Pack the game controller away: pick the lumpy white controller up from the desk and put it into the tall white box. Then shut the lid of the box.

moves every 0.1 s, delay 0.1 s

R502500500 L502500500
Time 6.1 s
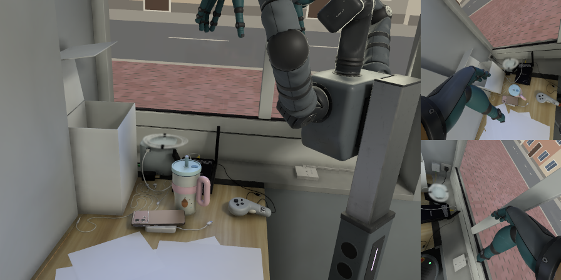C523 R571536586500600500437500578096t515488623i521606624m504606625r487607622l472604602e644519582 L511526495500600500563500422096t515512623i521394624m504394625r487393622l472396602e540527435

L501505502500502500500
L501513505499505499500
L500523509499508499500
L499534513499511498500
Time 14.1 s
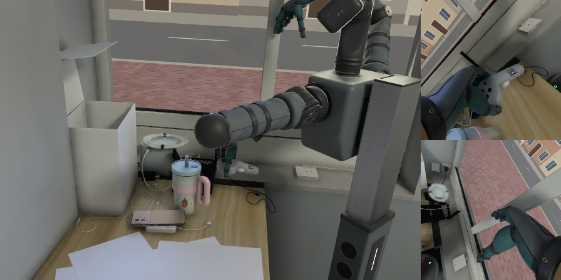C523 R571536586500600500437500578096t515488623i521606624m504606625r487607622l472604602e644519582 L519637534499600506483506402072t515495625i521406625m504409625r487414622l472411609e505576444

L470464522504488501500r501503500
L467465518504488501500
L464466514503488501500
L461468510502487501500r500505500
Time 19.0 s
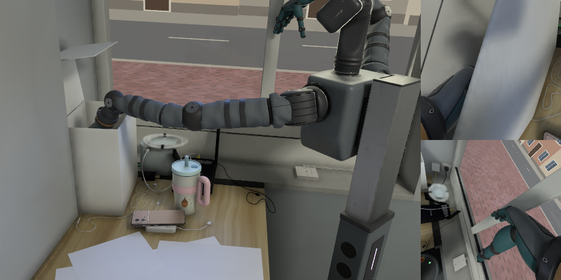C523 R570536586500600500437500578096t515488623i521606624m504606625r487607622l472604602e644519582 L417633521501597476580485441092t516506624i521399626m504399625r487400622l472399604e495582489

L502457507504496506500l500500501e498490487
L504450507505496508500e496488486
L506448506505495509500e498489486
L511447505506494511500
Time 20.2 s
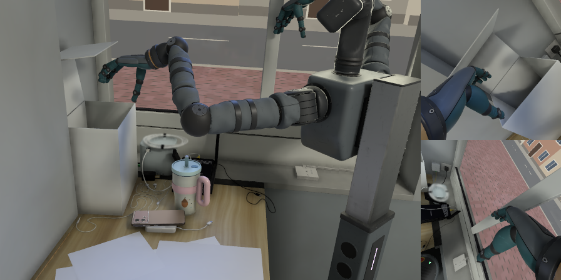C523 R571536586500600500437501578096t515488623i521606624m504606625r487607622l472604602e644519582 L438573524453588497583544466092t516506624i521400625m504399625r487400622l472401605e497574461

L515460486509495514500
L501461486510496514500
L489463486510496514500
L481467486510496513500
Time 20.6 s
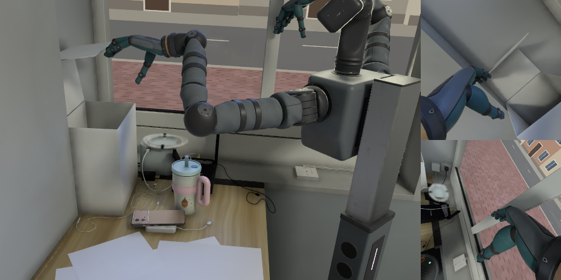C523 R571536586500600500437500578096t515488623i521606624m504606625r487607622l472604602e644519582 L441555518434575505573565480092t516506624i521400625m504399625r487400622l472401605e499572455

L477471487509497512500
L480479490507498509500
L488486493504499506500
L495493497502499503500
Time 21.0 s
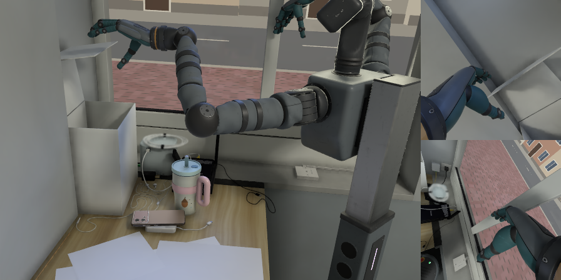C523 R570536586500600500437500578096t515488623i521606624m504606625r487607622l472604602e644519582 L431544513423563510562578491092t516506624i521400625m504399625r487400622l472401605e500571453

hold
hold
hold
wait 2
L503499499
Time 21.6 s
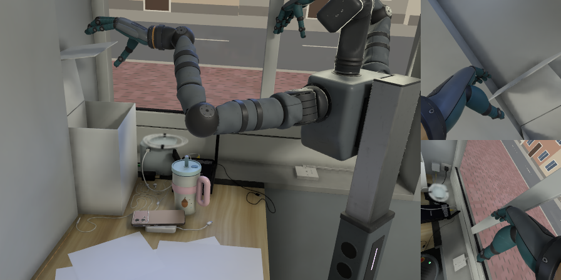C523 R571536586500600500437500578096t515488623i521606624m504606625r487607622l472604602e644519582 L430543513422562510561579492092t516506624i521400625m504399625r487400622l472401605e500572453

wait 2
L502499500
hold
L501500500
L497506501500500501500
L493512501
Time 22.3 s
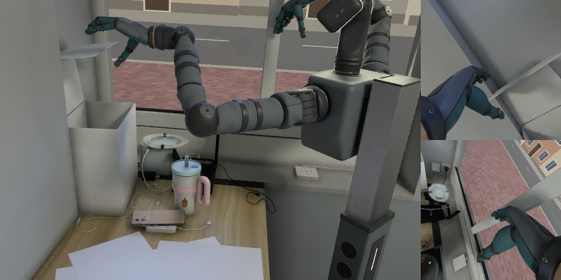C523 R571536586500600500437500578096t515488623i521606624m504606625r487607622l472604602e644519582 L430543513422562510561579492092t516506624i521400625m504399625r487400622l472401605e500572452

L491516501500500502500
L491518501
L494519501501500502500
L499521501501500502500
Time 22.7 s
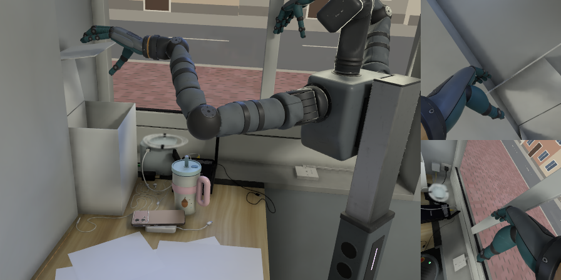C523 R570536586500600500437500578096t515488623i521606624m504606625r487607622l472604602e644519582 L426551513421560510559580492092t516506624i521400625m504399625r487400622l472401605e502572449

L507521500500500502500
L515520499500500503500
L520520499500500503500
L522521499501500503500
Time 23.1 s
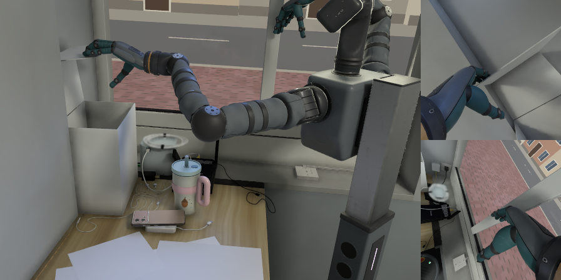C523 R571536586500600500437500578096t515488623i521606624m504606625r487607622l472604602e644519582 L429560513418556510556583493092t516506624i521399625m504399625r487400622l472401605e505570443

L523523499501500506500
L523524500501500509500i500502500
L520525501502500511500
L518526501502500513500
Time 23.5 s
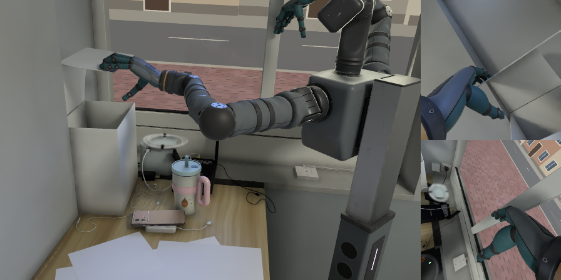C523 R571536586500600500437500578096t515488623i521606624m504606625r487607622l472604602e644519582 L438568514413548511547588494092t516506624i521400625m504399625r487400622l472401605e508568440

L519533500502500514500i500499500
L518539499502500513500
L514541499502500512500
L510538499502499511500
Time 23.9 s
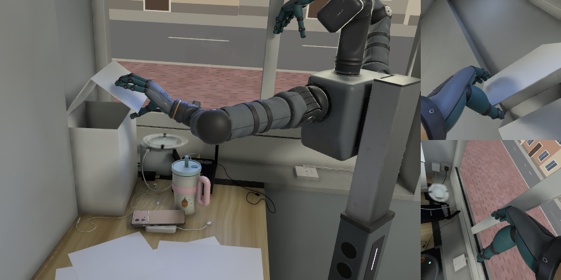C523 R571536586500600500437500578096t515488623i521606624m504606625r487607622l472604602e644519582 L445582514405529513529596496092t516507624i521400625m504399625r487400622l472401605e506572443

L508531499501499508500
L506521499501500505500e497513508
L504510499
hold
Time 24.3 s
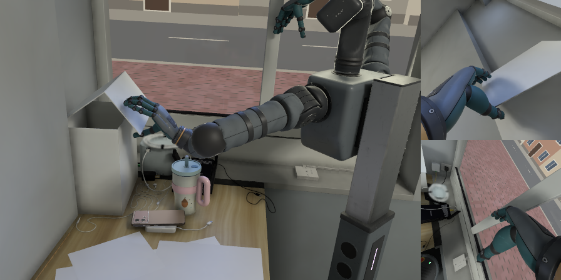C523 R570536586500600500437500578096t515488623i521606624m504606625r487607622l472604602e644519582 L448596514402516513515599498092t516507624i521400625m504399625r487400622l472401605e504582448

hold
L501499500
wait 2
L501499500
L500498500
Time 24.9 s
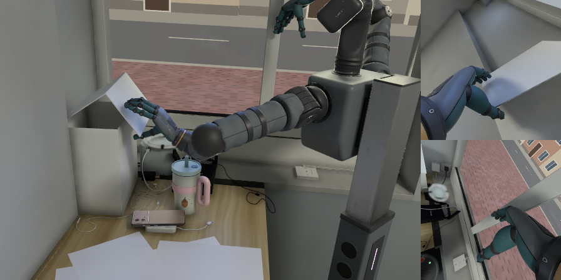C523 R571536586500600500437500578096t515488623i521606624m504606625r487607622l472604602e644519582 L448596514402516513516599498092t516507624i521400625m504399625r487400622l472401605e504582448

Lt499500500
hold
hold
L510498498t500505499i500495499m500495500r501494500l500495497
L520496497t500506498m500494500l500494497
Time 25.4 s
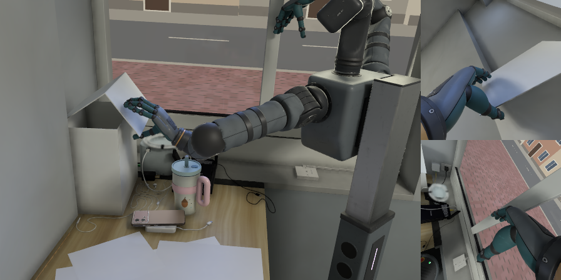C523 R571536586500600500437500578096t515488623i521606624m504606625r487607622l472604602e644519582 L448596514402516513516599498093t515508624i521399625m504399625r487399622l472401605e504582447

L527491495
L531486495t500501500
L531480495
L527475495
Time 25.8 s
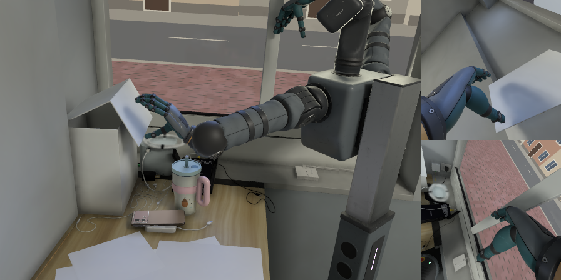C523 R571536586500600500437500578096t515488623i521606624m504606625r487607622l472604602e644519582 L460592512402516513516599498096t515513623i521394624m504394625r488394622l472396603e505579445

L520477497
L513484498
L507492499
hold
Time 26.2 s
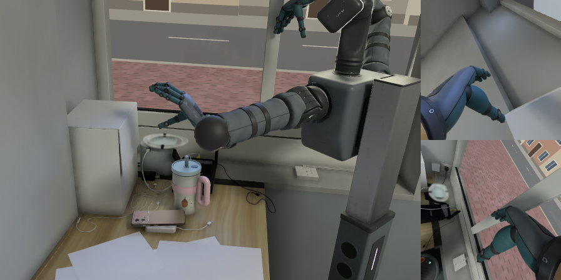C523 R571536586500600500437500578096t515488623i521606624m504606625r487607622l472604602e644519582 L467583511402516513516599498096t515512623i521394624m504394625r488394622l472396603e505576443

L501499500
hold
hold
hold
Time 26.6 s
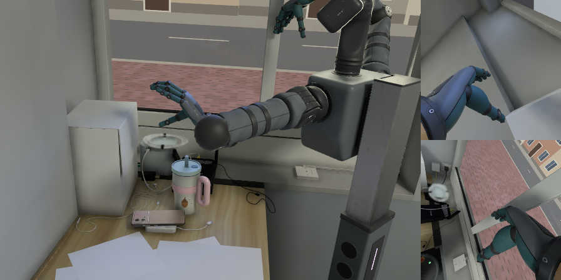C523 R571536586500600500437500578096t515488623i521606624m504606625r487607622l472604602e644519582 L467583511402516513516599498096t515512623i521394624m504394625r488394622l472396603e505576443

hold
hold
hold
hold
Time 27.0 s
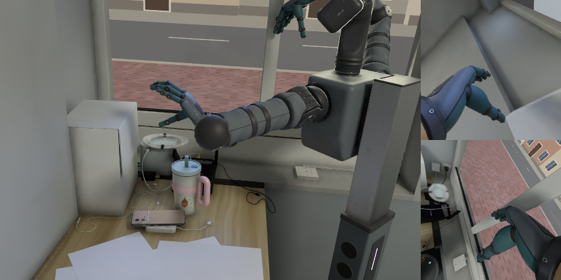C523 R571536586500600500437500578096t515488623i521606624m504606625r487607622l472604602e644519582 L467583511402516513516599498096t515512623i521394624m504394625r488394622l472396603e505576443

hold
hold
hold
hold
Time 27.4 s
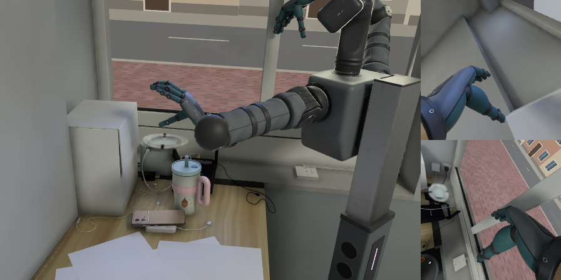C523 R571536586500600500437500578096t515488623i521606624m504606625r487607622l472604602e644519582 L467583511402516513516599498096t515512623i521394624m504394625r488394622l472396603e505576443

done
